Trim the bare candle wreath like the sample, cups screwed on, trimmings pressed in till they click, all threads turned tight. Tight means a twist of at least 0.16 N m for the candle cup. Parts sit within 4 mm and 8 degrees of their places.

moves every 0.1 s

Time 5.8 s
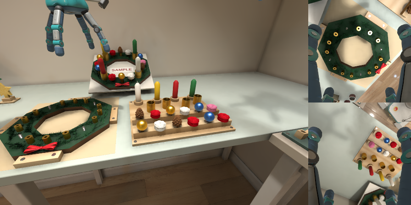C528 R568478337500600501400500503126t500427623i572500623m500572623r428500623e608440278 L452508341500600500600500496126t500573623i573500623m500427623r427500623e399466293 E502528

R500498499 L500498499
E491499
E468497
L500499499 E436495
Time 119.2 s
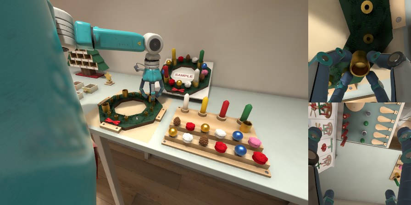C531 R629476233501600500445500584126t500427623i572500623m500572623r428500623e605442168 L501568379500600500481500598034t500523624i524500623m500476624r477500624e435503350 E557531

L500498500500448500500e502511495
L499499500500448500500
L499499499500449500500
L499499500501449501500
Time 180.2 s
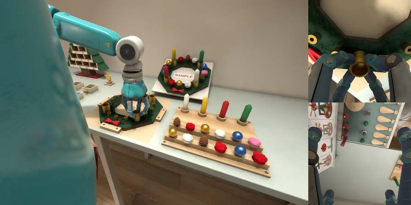C531 R629476233501600500445500584126t500427623i572500623m500572623r428500623e605443168 L487568346500600500539500592022t500518622i517500622m500483623r482500622e418491347 E557531

L499499500500551500500
L499499500500551501500
L499499500500551500500
L499499500499551500500
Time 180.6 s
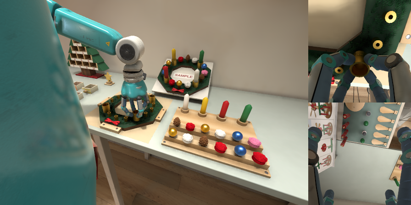C531 R629476233501600500445500584126t500427623i572500623m500572623r428500623e605443168 L487568346500600500592500539022t500518623i517500622m500483623r482500622e419487349 E557531

L499499499500551500500
L499499499500551500500
L499499500500552500500
L499499500500551500500
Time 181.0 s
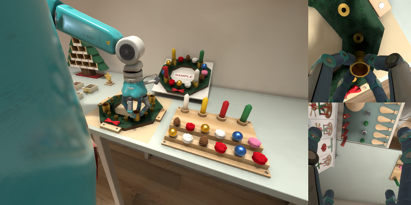C531 R629476233501600500445500584126t500427623i572500623m500572623r428500623e605443168 L487568346500600500596500473022t500518623i517500622m500483623r482500622e421484350 E557531

L499499499500551500500
L499499499499552501500
L499499500499552501500
L499499500500551500500
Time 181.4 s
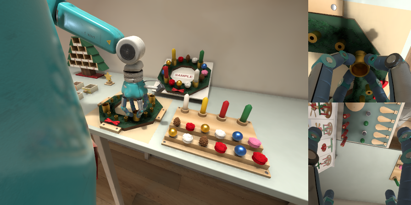C531 R630476233501600500445500584126t500427623i572500623m500572623r428500623e605443167 L487568346500600500541500409022t500518622i518500622m500483623r482500622e422482351 E557531

L499499499500551500500
L499499499500551500500
L499499500499551500500
L499499500499552500500
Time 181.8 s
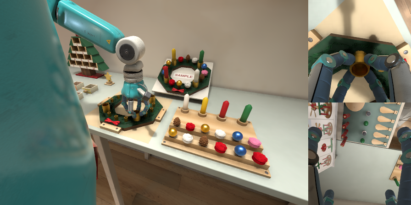C531 R630476233501600500445500584126t500427623i572500623m500572623r428500623e605443168 L487568346500600500466500406022t500518622i518500622m500483623r482500622e423480351 E557531

L499499500500551500500
L499499500500551500500
L499499500500552500500
L499499500500548500500
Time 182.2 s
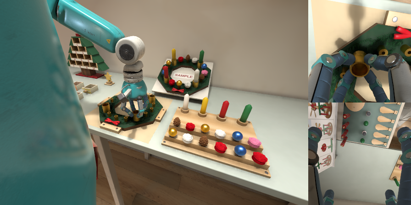C531 R630476233501600500445500584126t500427623i572500623m500572623r428500623e605443168 L487568346500600500410500456022t500518622i518500622m500483623r482500622e424479352 E557531

L499499500500530500500
hold
hold
hold
L499499500500499500500t500494497i492500496m500509496r508500496
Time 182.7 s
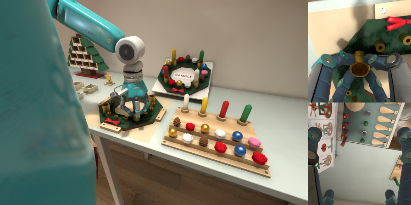C531 R629476233501600500445500584126t500427623i572500623m500572623r428500623e605443168 L487568346500600500404500473022t500518622i518500622m500483623r482500622e424478352 E557531

L499499500500496500500t500499500i499500500m500501500r501500500
L499499500500488500500t500501500i501500500m500499500r499500500
L499499500500479500500t500503500i502500500m500498500r497500500
L499500500500465500500t500503500i503500500m500497500r497500500
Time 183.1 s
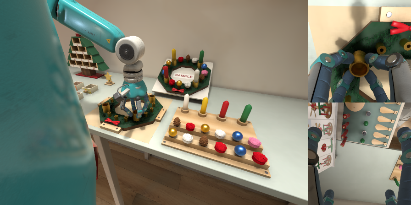C531 R629476233501600500445500584126t500427623i572500623m500572623r428500623e605443168 L487568346500600500410500456026t500520623i520500623m500480624r480500623e424479352 E557531

L499500499500453500500
L500499499501448500500t500501500r499500500
L500498499501446500500t500501500m500498500r499500500
L500498500500446500500t500501500i501500500r499500500
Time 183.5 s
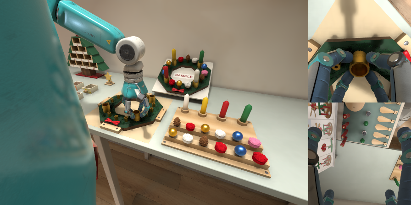C531 R630476233501600500445500584126t500427623i572500623m500572623r428500623e605443168 L487568346500600500465500406031t500522623i522500623m500478623r478500623e423481351 E557531

L500499500500447500500t500502500r498500500
L499499499500447500500i501500500
L499499499501447499500e499502499
L499499499501447500500i501500500
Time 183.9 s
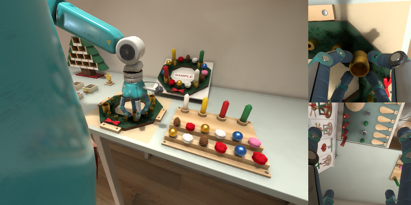C531 R629476233501600500445500584126t500427623i572500623m500572623r428500623e605443168 L487568346500600500543500410034t500524623i523500623m500477623r477500623e422482351 E557531

L500498500500446500500
L500499500500446500500
L499499500501447500500
L499499499501447500500
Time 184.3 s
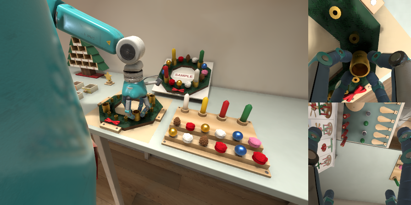C531 R629476233501600500445500584126t500427623i572500623m500572623r428500623e605442168 L487568346500600500595500469034t500524623i524500623m500477623r476500623e421484350 E557531

L500499499500446499500
L499499500500446500500
L499499500501447500500
L500499499501447500500
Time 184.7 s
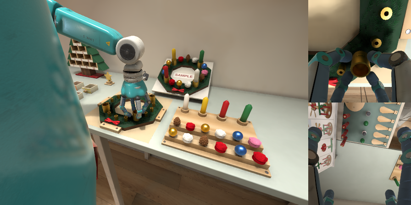C531 R629476233501600500445500584126t500427623i572500623m500572623r428500623e605442168 L487568346500600500588500547034t500524623i524500623m500477623r476500623e419487349 E557531

L500498499500446500500
L499498500500446500500
L499499500501447500500
L500499499501447500500
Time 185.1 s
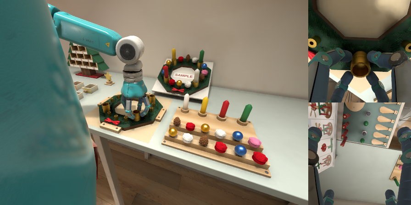C531 R629476233501600500445500584126t500427623i572500623m500572623r428500623e605442168 L487568346500600500536500593034t500524623i524500623m500477623r476500623e418491347 E557531

L500499499500447500500
L500499500500447500500
L499499500500446500500e497508496
L499499499501446500500
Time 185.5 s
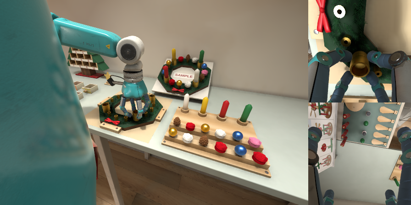C531 R629476233501600500445500584126t500427623i572500623m500572623r428500623e605442168 L487568346500600500448500586034t500524623i524500623m500477623r476500623e417495345 E557531

L499499499501451500500
L500499499500469500500
hold
hold
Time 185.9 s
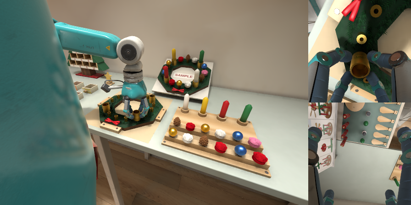C531 R629476233501600500445500584126t500427623i572500623m500572623r428500623e605442168 L487568346500600500415500552034t500524623i524500623m500477623r476500623e416499344 E557531

hold
L499499500500501500500t500496500i496500500m500506499r504500500
L499499500500503500500
L500499500500506500500t500496500i496500500m500505500r504500500
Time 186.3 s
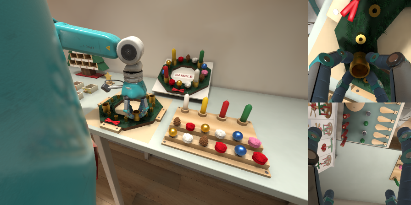C531 R629476233501600500445500584126t500427623i572500623m500572623r428500623e605442168 L487568346500600500417500555027t500520623i521500623m500480623r479500623e416499344 E557531

L500499500500510499500t500496500i496500500m500499500r504500500
L499499499500514499500t500496500i496500500m500499500r504500500
L499499499500520500500t500501500i501500500r502500500
L500498499500533500500t500496498i494500497m500508497r507500497
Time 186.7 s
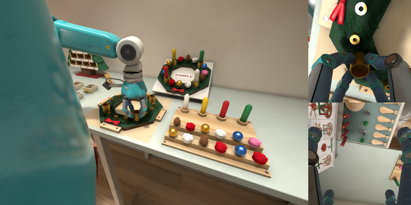C531 R628477233501600500445500583126t500427623i572500623m500572623r428500623e604443167 L485569345500600500434500575026t500519623i519500623m500480623r480500624e414498343 E557531

L500498500500546500500t500493496i490500495m500513494r512500494
L499499500500551500500m500512495
L499498499500552500500t500492496i488500495m500513495r512500494
L499498499500553500500
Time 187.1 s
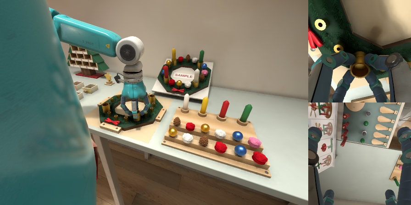C531 R629476233501600500445500584126t500427623i572500623m500572623r428500623e605442168 L487569346500600500505500600023t500518622i517500622m500482623r481500623e417492347 E557531

L500498500499552500500i489500495m500512495
L500498499499552500500t500491496i488500494m500513494r513500494
L499498499500553500500
L499498499500553500500i487500494m500514494
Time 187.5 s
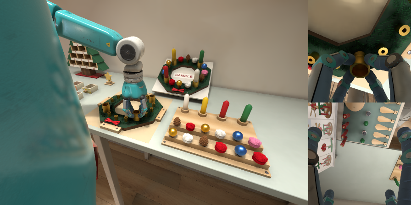C531 R630476233501600500445500584126t500427623i572500623m500572623r428500623e605442167 L487569346500600500575500566022t500518622i517500622m500482623r482500623e419488348 E557531

L499498499500552500500t500490496m500515493r515500493
L499498499500552500500t500489495i485500492m500517492r516500492
L499498499500553500500i484501492r517501492
L499498499499553500500m500517491
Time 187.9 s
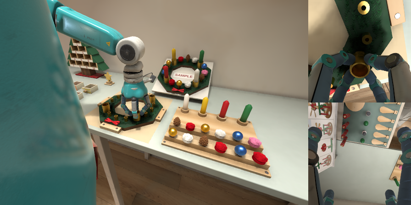C531 R629476233501600500445500584126t500427623i572500623m500572623r428500623e605442168 L487569346500600500600500493022t500518623i517500622m500482623r482500623e420485350 E557531

L499498499499552500500i484501492r516501492
L499498499500552500500
L499498499500553500500
L499498499499552500500
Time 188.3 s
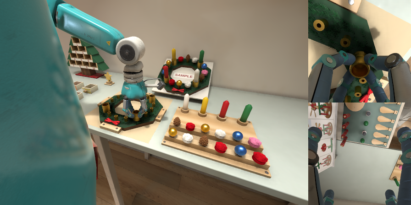C531 R629476233501600500445500584126t500427623i572500623m500572623r428500623e605442168 L487569346500600500565500424022t500518623i517500622m500482623r482500623e422483350 E557531

L499498499499552500500
L499498499500553500500
L499498499500553500500
L499498500500552500500
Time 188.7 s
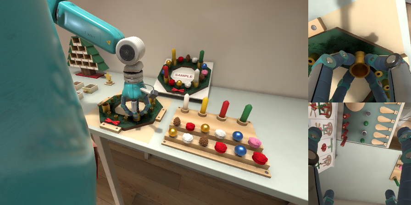C531 R629476233501600500445500584126t500427623i572500623m500572623r428500623e605442168 L487569346500600500492500400022t500518623i517500622m500482623r482500623e423481351 E557531

L499498500500552500500i484501492r516501492
L499498500500553500500i484501492r516501492
L499498500500553501500i484501492r516501492
L499498500500552501500i484501492r516501492
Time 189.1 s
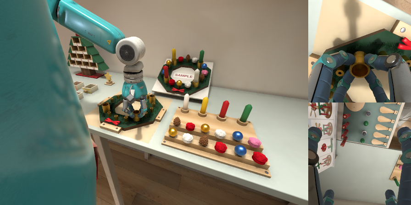C531 R630476233501600500445500584126t500427623i572500623m500572623r428500623e605442168 L487569346500600500423500436022t500518623i517500622m500482623r482500623e424480352 E557531

L499498500500549500500i484502492r516502492
L499498500500531500500i484502492r516502492
Li484502492r516502492
Lt500489494i484502492r516502492
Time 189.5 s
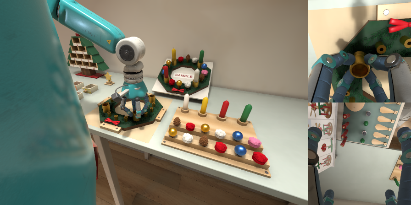C531 R630476233501600500445500584126t500427623i572500623m500572623r428500623e605442168 L487569346500600500405500468022t500518622i517500622m500482623r482500623e424479352 E557531

L499498500500500500500i484502492r516502492
Li484502492r516502492
Li484502492r516502492
Lt500492496i488502494m500513493r512502494
L499498500500498500500t500497499i496501498m500505498r504501498
L499498500500496500500t500501500i501500500m500499500r499500500
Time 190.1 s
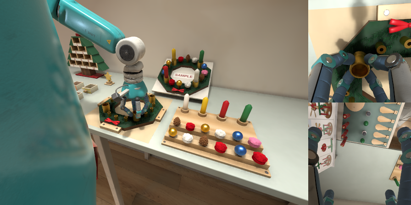C531 R629476233501600500445500584126t500427623i572500623m500572623r428500623e605442168 L487569346500600500406500466023t500518623i518500622m500481623r481500623e424479352 E557531

L499498500500489500500t500502500i502500500m500498500r498500500
L499498500500479500500t500503500i503500500m500497500r497500500
L499499500500465500500t500503500r497500500
L500499499501453500500t500502500
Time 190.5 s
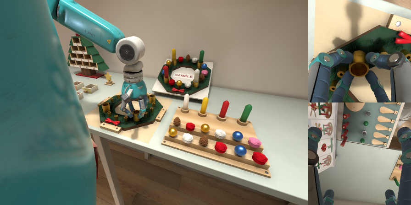C531 R629476233501600500445500584126t500427623i572500623m500572623r428500623e605442168 L487569346500600500427500432030t500522623i522500623m500479623r478500623e424479352 E557531

L500499499501448500500
L499499499500447500500i501500500m500498500r499500500
L499499500500447499500t500501500r499500500
L499499500501447499500i502500500
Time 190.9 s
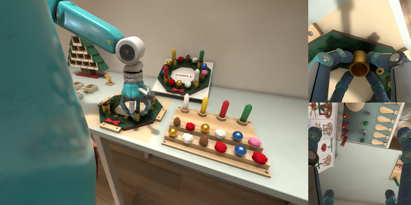C531 R629476233501600500445500584126t500427623i572500623m500572623r428500623e605442168 L487569346500600500498500400032t500522623i522500623m500477623r477500623e423481351 E557531

L500499499501447500500
L500498499500448500500e500501500
L499499500500448500500t500501500
L500499500500447500500
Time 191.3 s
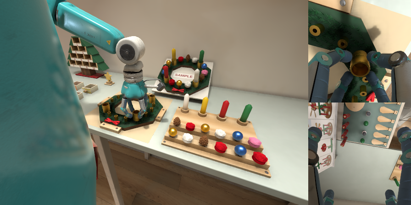C531 R630476233501600500445500584126t500427623i572500623m500572623r428500623e605442168 L487569346500600500570500429033t500523623i524500623m500477623r477500623e422482351 E557531

L500499499500447500500
L499498499501447500500
L499498500501447500500
L499499499501448500500
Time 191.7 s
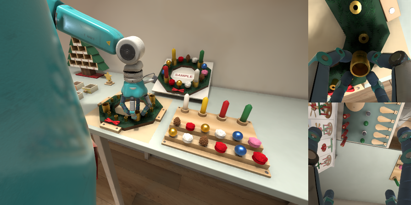C531 R629476233501600500445500584126t500427623i572500623m500572623r428500623e605442168 L487568346500600500600500501034t500524623i524500623m500477623r477500623e421484350 E557531

L499499499500448500500
L500499499500447500500
L500499500501447500500
L500499500501447500500
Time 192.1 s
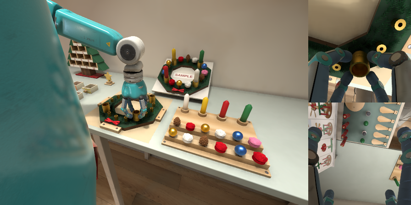C531 R629476233501600500445500584126t500427623i572500623m500572623r428500623e605442168 L487568346500600500570500572034t500524623i524500623m500477623r477500623e419488349 E557531

L499499500500448500500
L499499500501447500500
L499499499501447500500
L500499499500447500500
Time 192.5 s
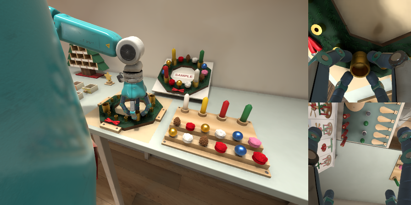C531 R629476233501600500445500584126t500427623i572500623m500572623r428500623e605442168 L487568346500600500497500600034t500524623i524500623m500477623r477500623e418492347 E557531

L500499499500447500500
L500499499501448500500
L499499500501447500500
L499498500500451500500
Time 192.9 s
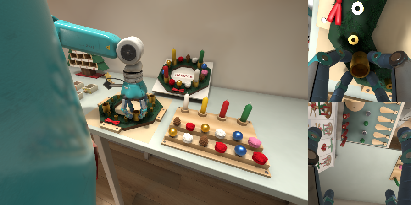C531 R629476233501600500445500584126t500427623i572500623m500572623r428500623e605442168 L487568346500600500427500568034t500524623i524500623m500477623r477500623e416497345 E557531

L499499499500470500500
L500499500501489500500
hold
hold
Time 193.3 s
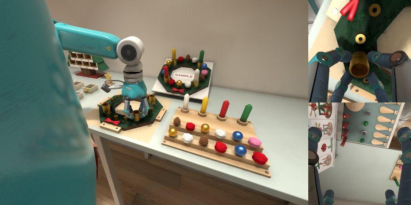C531 R629476233501600500445500584126t500427623i572500623m500572623r428500623e605442168 L487568346500600501416500554034t500524623i524500623m500477623r477500623e416499344 E557531

L499499499499501500500t500497500i497500500m500504500r504500500
L499499499499503500500t500496500i496500500m500505500
L499499500500506500500m500505500r505500500
L500499500500510500500t500496500i496500500m500505500r505500500
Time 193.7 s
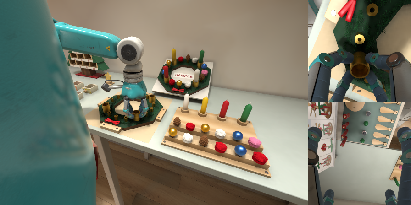C531 R630476233501600500445500584126t500427623i572500623m500572623r428500623e605442168 L487569346500600500419500559026t500520623i520500623m500480623r480500623e416499344 E557531

L500498499500514500500t500496501i496500501m500501500r499500500
L499499499500520500500t500498501i496500501r499500500
L499499500500533500500t500498499i497500499m500505498r505500498
L500499500500546500500t500494496i492500495m500512495r514500495
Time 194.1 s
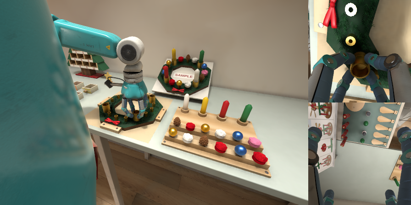C531 R628477233501600500445500583126t500427623i572500623m500572623r428500623e604443167 L485569345500600500449500586025t500519624i518500624m500481624r480500623e415497344 E557531

L500499500500551500500t500491495i488500493m500516493r517500493
L500498500499552500500r515500493
L499498500499552500500
L499498500500553500500m500514494r514500494
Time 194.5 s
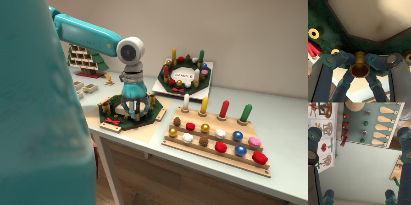C531 R629476233501600500445500584126t500427623i572500623m500572623r428500623e605442168 L487569346500600500525500597023t500518623i518500623m500482623r482500623e418492347 E557531

L499498499500553500500i489500495
L499498499500552500500
L499498499499552500500
L499498499499553500500
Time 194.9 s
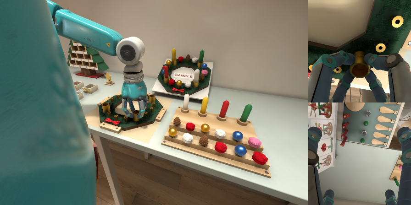C531 R629476233501600500445500584126t500427623i572500623m500572623r428500623e605442167 L487569346500600500587500550023t500518623i518500623m500482623r482500623e419488349 E557531

L499498499500553500500t500491496i487500494m499515493r516500493
L499498499500552500500i488500494m499514493r515500493
L499498499500552500500t500490495i486500493m499516492r516500492
L499498499500552500500t500489494i484500492m499518491r518500491
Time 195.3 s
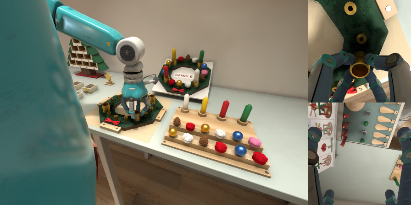C531 R630476233501600500445500584126t500427623i572500623m500572623r428500623e605442167 L487569346500600500596500473022t500518623i518500623m500482623r482500623e421485350 E557531

L499498499500553500500t500488494i484500491m499518490r519500490
L499498499499552500500m499518490
L499498499499552500500m499518490
L499497499500552500500
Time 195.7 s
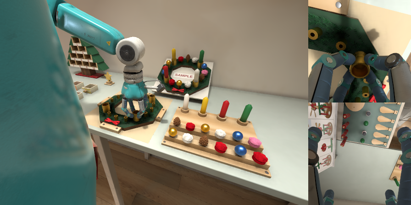C531 R630476233501600500445500584126t500427623i572500623m500572623r428500623e605442167 L487569346500600500549500413022t500518622i518500622m500482623r482500623e422483351 E557531

L499497499500552500500
L499498500500553500500
L499498500500553500500
L499498500500552500500t500490495i487500493m499516492r516500492
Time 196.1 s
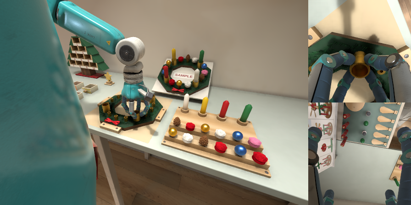C531 R629476233501600500445500584126t500427623i572500623m500572623r428500623e605442168 L487569346500600500472500404022t500518622i518500622m500482623r482500623e423481351 E557531

L499497500500552500500t500489494i485500492m499517491r518500491
L499497500500552501500t500490495i486500493m499516492r516500492
L499498500500552501500t500492496i488500494m499514493r514500493
L499498500500549500500t500490495i486500493m499516492r516500492
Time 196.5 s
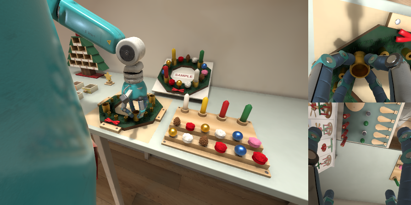C531 R630476233501600500445500584126t500427623i572500623m500572623r428500623e605442168 L487569346500600500413500451022t500518622i518500622m500482623r482500623e424479352 E557531

L499498500500530500500t500492496i489500495m499513494r513500494
L499498500500511500500t500491496i487500494m499515493r515500493
Lt500490495i485500493m499517492r517500492
Lt500488495i483500492m499518491r519500491
Lt500491496i487500494m499514493r514500493
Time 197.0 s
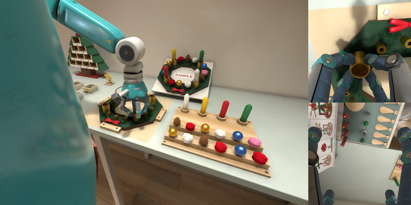C531 R629476233501600500445500584126t500427623i572500623m500572623r428500623e605442168 L487569346500600500405500468022t500518622i518500622m500482623r482500623e424479352 E557531

L499498500500498500500t500497499i496500498m500505498r505500498
L499498500500496500500t500501500i501500500m500499500r499500500
L499498500500488500500t500502500i502500500m500498500r498500500
L499498500500478500500t500503500i503500500m500497500r497500500
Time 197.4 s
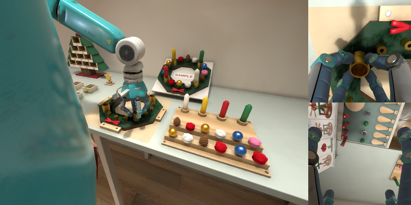C531 R629476233501600500445500584126t500427623i572500623m500572623r428500623e605442168 L487569346500600500408500460026t500519623i520500623m500480624r481500623e424479352 E557531

L499499499500465500500t500503500r497500500
L500499499500454500500t500502500
L500499499501449499500m500498500r497500500
L499499499501448500500t500501500i501500500
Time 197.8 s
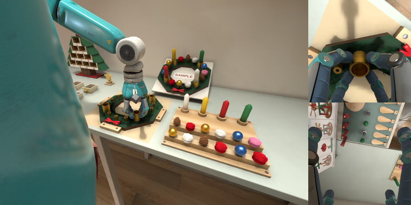C531 R630476233501600500445500584126t500427623i572500623m500572623r428500623e605442168 L487569346500600500450500413031t500522623i522500623m500478623r478500623e423480352 E557531

L499499499500447500500e500501500
L500499500500448499500t500501500i501500500
L500498500501448499500i501500500
L499499499500448500500
